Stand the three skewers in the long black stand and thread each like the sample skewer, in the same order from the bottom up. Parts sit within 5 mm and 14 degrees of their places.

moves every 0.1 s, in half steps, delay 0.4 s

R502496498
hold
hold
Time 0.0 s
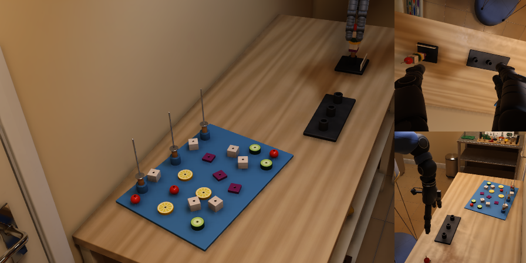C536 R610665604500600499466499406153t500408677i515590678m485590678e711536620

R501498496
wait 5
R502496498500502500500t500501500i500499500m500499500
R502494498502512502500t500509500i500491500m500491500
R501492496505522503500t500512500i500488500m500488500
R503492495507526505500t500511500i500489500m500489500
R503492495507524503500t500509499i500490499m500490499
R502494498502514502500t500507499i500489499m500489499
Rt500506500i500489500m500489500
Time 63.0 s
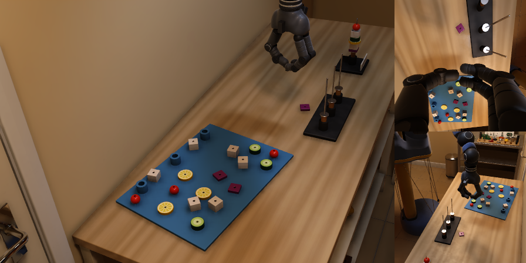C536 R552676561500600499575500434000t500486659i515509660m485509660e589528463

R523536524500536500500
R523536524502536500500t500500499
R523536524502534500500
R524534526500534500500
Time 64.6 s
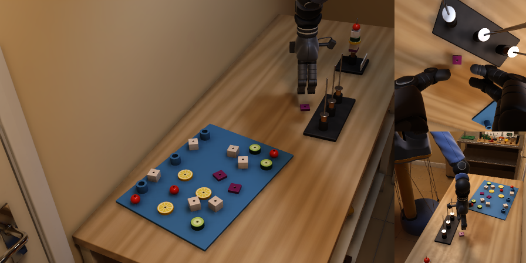C536 R568707582500600498489498401038t500469659i515529660m485530660e604559487

hold
hold
hold
R502514498
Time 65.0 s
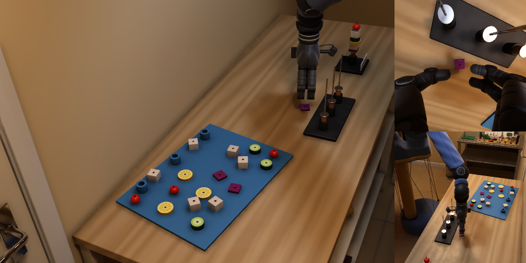C536 R570712584500600498483498402038t500469659i515529660m485530660e605564489

R502532498
R500546498
R500548500502502500500
R502544498
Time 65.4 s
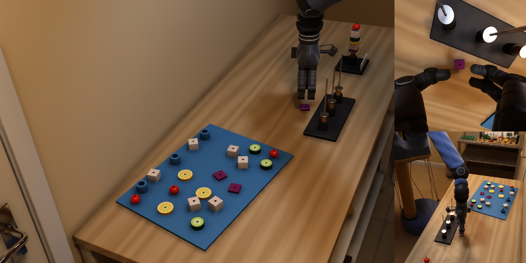C536 R570712584500600498483498402038t500469659i515529660m485530660e605564489

R503536497
R503526497
R502520498
hold
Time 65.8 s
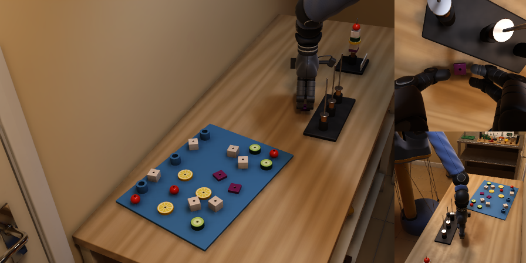C536 R569723584500600498482499402038t500469659i515529660m485530660e604570492

R502506498
hold
hold
R502502498t500505501i500495501m500495501
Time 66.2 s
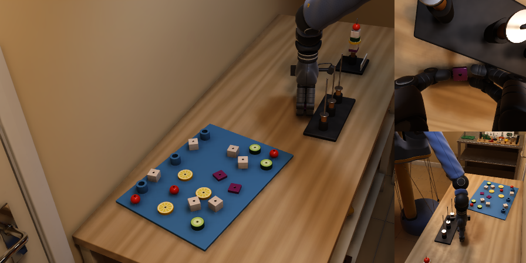C536 R570727584500600499482499402038t500469658i515529660m485530660e604574493

R502500498
R502498498i500495500m500495500
Rt500503500i500495500m500495500
Ri500495500m500495500
Rt500497500i500495500m500501500
Rt500499500i500500499m500499500
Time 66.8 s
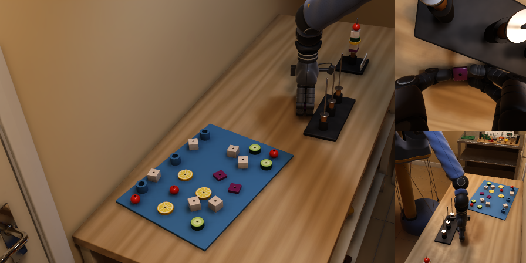C536 R570727584500600499482499402032t500472658i515526660m485527660e604574493

Rt500501499i500500499m500499499
hold
Rt500503500i500499500m500498500
Rm500498500
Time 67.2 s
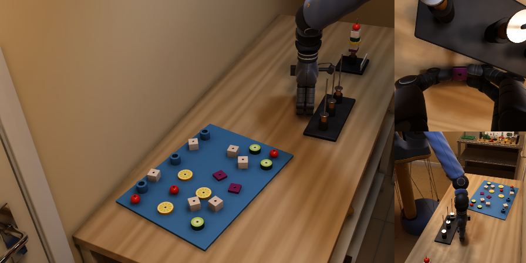C536 R570727584500600499482499402027t500474659i515522660m485524660e604574493

Rt500502500i500498500
Rm500497499
Rt500502499
R502496498
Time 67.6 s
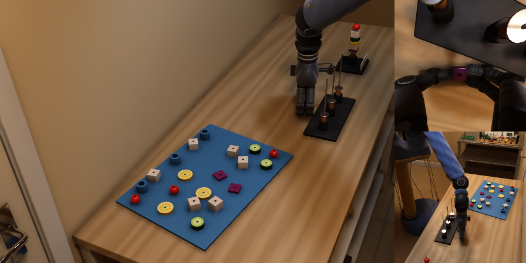C536 R570727584500600499482499402027t500474658i515522660m485524660e604574493

R502492498
R502488498
R502482498
R502476498
R502470498
R502464498
R502456498
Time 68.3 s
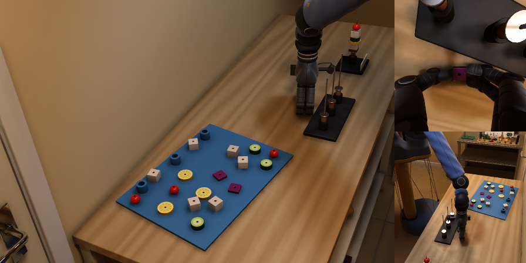C536 R570727584500600499482499402026t500474658i515522660m485523660e604573493

R501446496500496500500
R501442494498492500500
R498442490500480500500
R497448486500470502500
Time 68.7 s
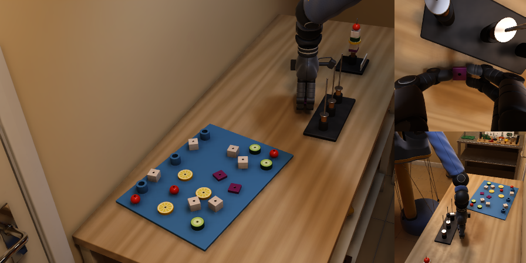C536 R570721584500600499482499402026t500474658i515522660m485523660e604569492

R497452484500464502500
R499452484500462500500
R497452484500462500500
R496452482500462500500
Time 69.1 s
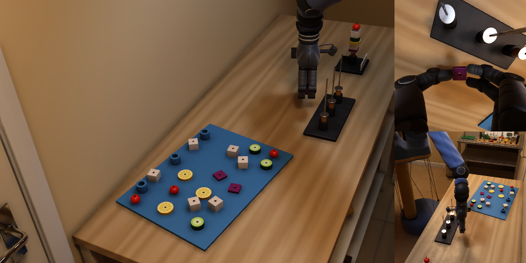C536 R569710583500600499489499401026t500474658i515522660m485523660e604562488

R498452482500462500500
R499450484500462500500
R497452484498462500500
R497452484500462500500
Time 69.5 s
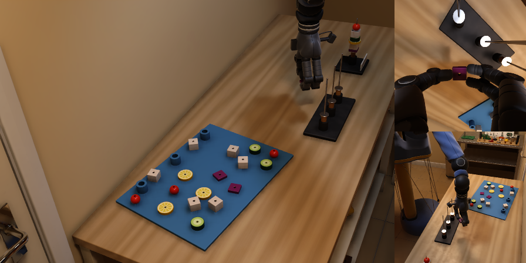C536 R568701580500600499516499401026t500474658i515522660m485523660e602552483

R499452484500464502500
R499450484500464502500
R499452484500462502500
R497452484500462500500
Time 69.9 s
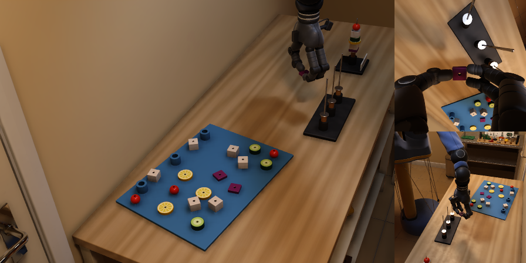C536 R567691577500600499543499410026t500474658i515522660m485523660e598544477

R496452482498462500500
R496454482500464500500
R499464484500464500500
R499476484500468500500e476498493
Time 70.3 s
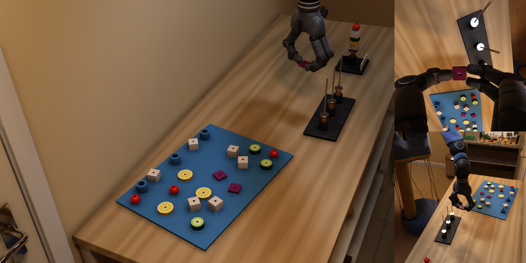C536 R566681574500600500566500425026t500474658i515522660m485523660e595536471

R499498488498482502500e483510506
R501512494500494502500e491518516
R503512497e498520519
R502502500500500500500e499518515
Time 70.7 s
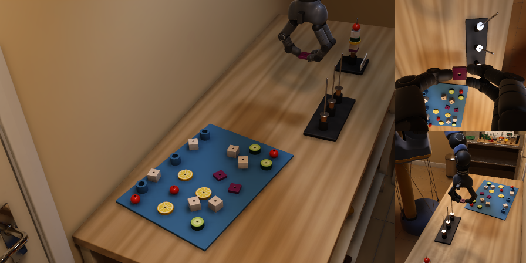C536 R565674571500600500582500443026t500474658i515522660m485523660e591530465

hold
hold
hold
hold
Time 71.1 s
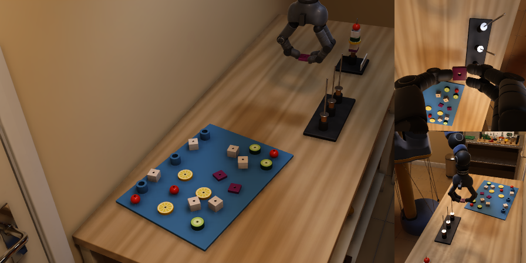C536 R565675569500600500589500453026t500474658i515522660m485523660e589530465

R503498497
R506498499
hold
hold
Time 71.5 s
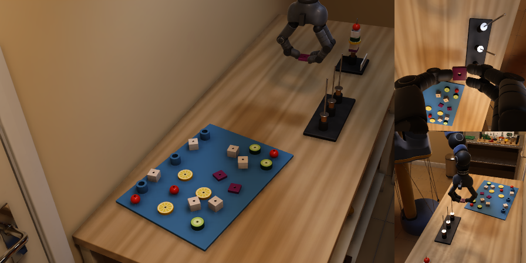C536 R565674570500600500588500453026t500474658i515522660m485523660e589530465

hold
R518494506
R536494517
R554496525
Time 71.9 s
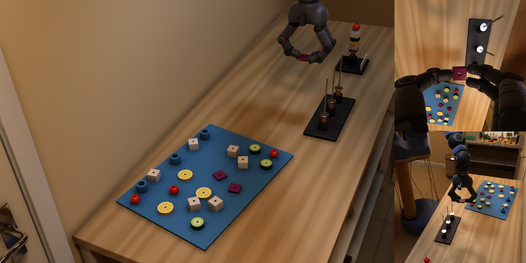C536 R565674570500600500588500453026t500474658i515522660m485523660e589530465

R564496531
R569494534
R569494534
R569494536t500502500i500497499
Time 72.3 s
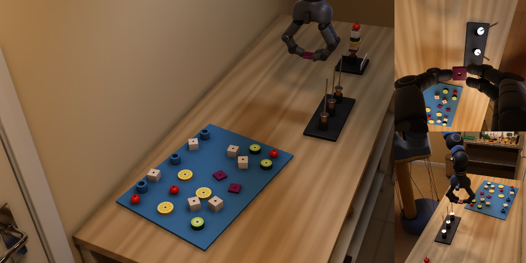C536 R570674572500600500588500453026t500474658i515521660m485523660e590531466

R569494534
R562496532
R551500526
R534506515
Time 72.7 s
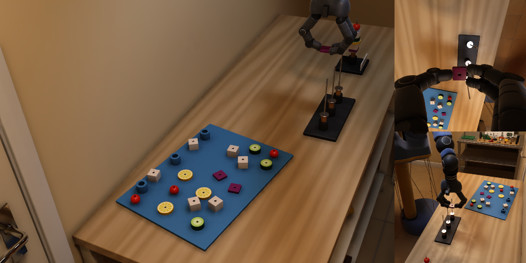C536 R584674580500600500588500453026t500474658i515521660m485523660e596534469

R518512506
R508514500
R503514497
R502508498
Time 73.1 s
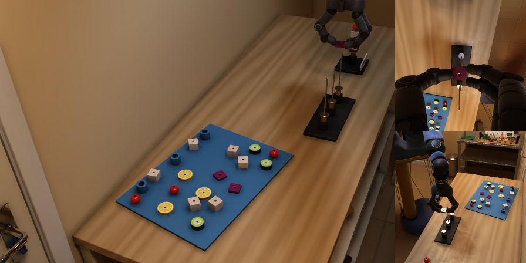C536 R596674587500600499589500454026t500474659i515521660m485523660e601538473

hold
hold
hold
hold
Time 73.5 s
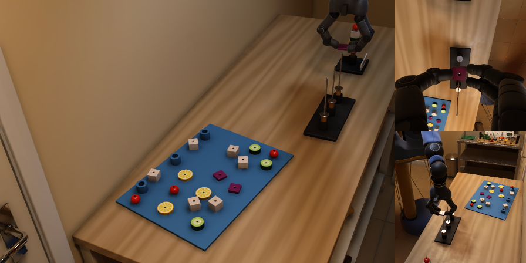C536 R597677587500600500589500453026t500474659i515521660m485523660e602540475

hold
R499496496
hold
hold
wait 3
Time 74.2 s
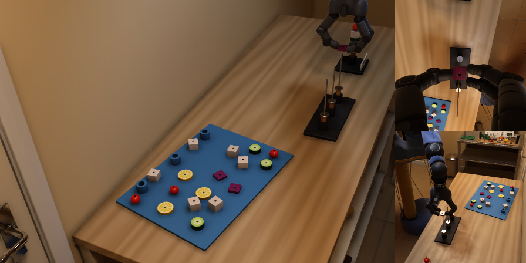C536 R597678587500600500589500453026t500474659i515521660m485523660e602540475

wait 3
R501502496
R501508494
R501510494
R501506496t500503498i500499499m500499500
R499506496
R499506494
R501506494
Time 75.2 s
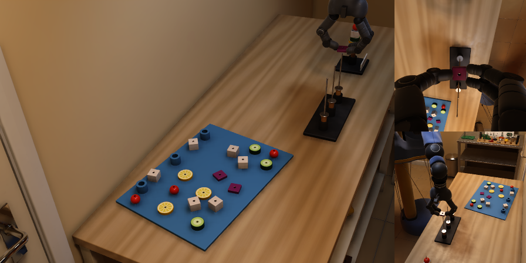C536 R597679587500600500589500453026t500474659i515521660m485523660e602540475

R501506496
R502514498
R502524500
R502542502
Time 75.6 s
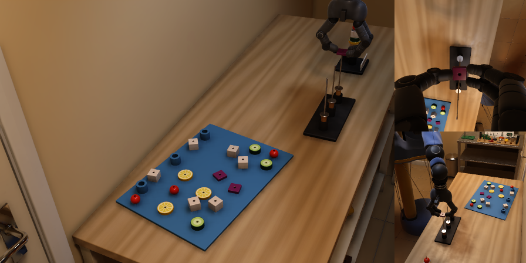C536 R596681586500600500589500453026t500474658i515521660m485523660e602541476

R502556500
R502572498
R502578498
R502568498
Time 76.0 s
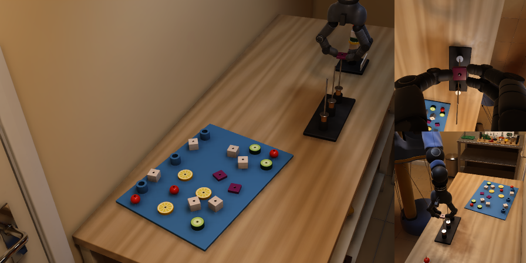C536 R596685586500600500588500453026t500474658i515521660m485523660e602543477

R502548498
R502522498
hold
hold
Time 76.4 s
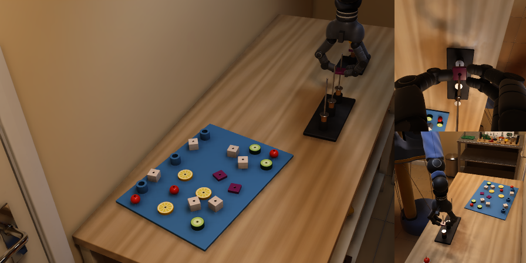C536 R597699586500600499588500453026t500474658i515521660m485523660e601551482

hold
R500500498t500501500
Ri500499500m500499500
R502500498t500499500i500501500m500501500
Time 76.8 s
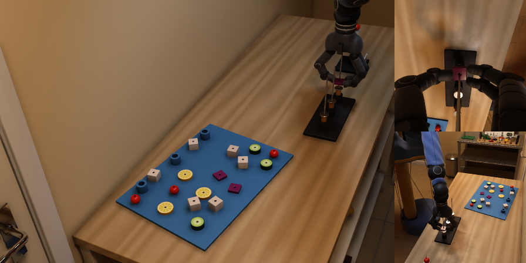C536 R597707586500600500588500453026t500474658i515521660m485523660e601555484

Rt500498500i500503500m500502500
Rt500496500i500504500m500504500
Rt500495500i500505500m500505500
Rt500497500i500506500m500505500
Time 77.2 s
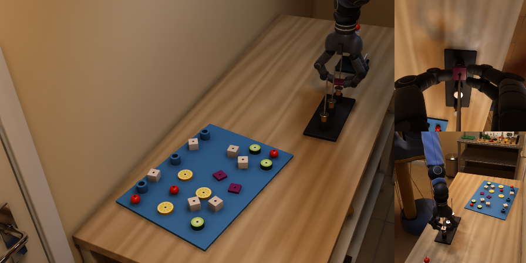C536 R596707586500600500588500453026t500474659i515521660m485523660e601555485

hold
hold
R502478498
R502456498
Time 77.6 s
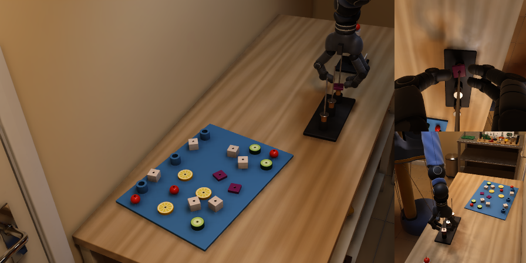C536 R597707586500600500588500453033t500470659i515525660m485527660e601555485

R502424498
R501404496
R499390496
R491394494500502500500
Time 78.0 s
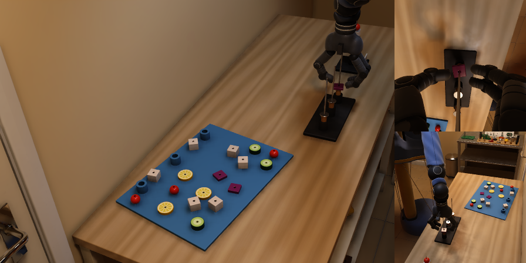C536 R597706586500600500588500453038t500469659i515529660m485530660e601555484

R459424482500510500500
R425460467498518500500
R403492459498524500500
R399510458500526500500
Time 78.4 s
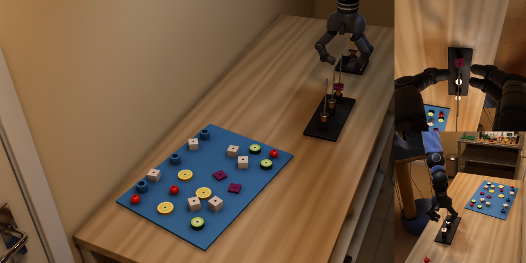C536 R596688586500600500588500453038t500469659i515530660m485530660e601544478

R401520456500526500500
R403520455500526500500
R403518457500526500500
R403520457500526500500
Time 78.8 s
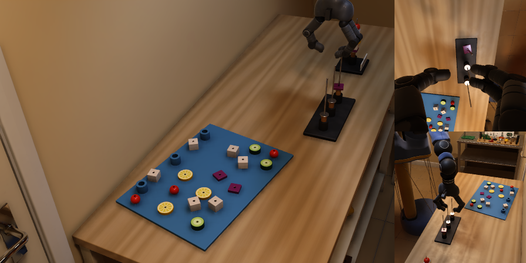C536 R583678581500600500582500443039t500469659i515530660m485530660e598537472

R401522458500526502500
R401522458498526502500
R403520457498526502500
R403522457500526502500
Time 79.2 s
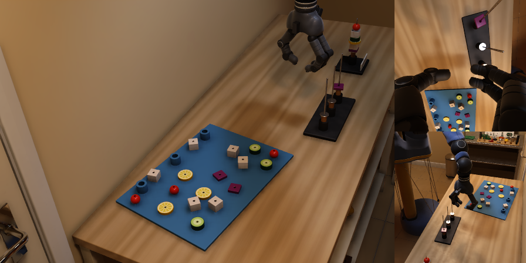C536 R562683572501600500570500429039t500469659i515530660m485530660e591536470

R405522455500526500500
R403520455500526500500
R403520457500526502500
R403522457500526502500e452540514
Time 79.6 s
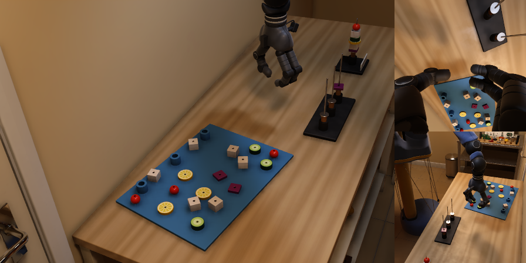C536 R543687565500600500557500418039t500469659i515530660m485530660e586539471

R403522457500526500500
R403518457500524500500
R403520457500524502500
R407522456500524502500
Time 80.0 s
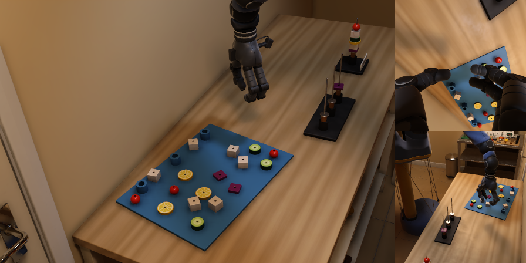C536 R519693555500600500537500407039t500469659i515530660m485530660e579543473

R416526463500520502500
R430532468500512502500
R450538476500506502500
R468536482
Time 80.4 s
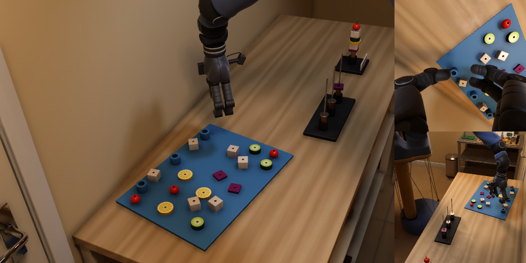C536 R498699546501600500519500402039t500469659i515530660m485530660e568550474

R483530489
R495522495
R502512498
hold
